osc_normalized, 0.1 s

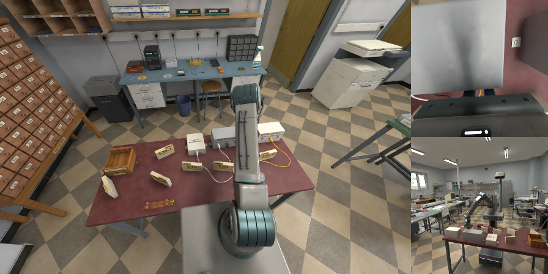R 562 -219 57, -5 0 -100, -1 -100 0, 16. Base. Head -9 49. Camera -1 139 804, 65 -10 -75, -15 -99 0

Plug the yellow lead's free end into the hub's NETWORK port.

[0.000, 0.000, 0.000, 0.007, 0.004, 0.009, 0.46, 0.002, 0.000, 0.001, 0.000, 0.000]
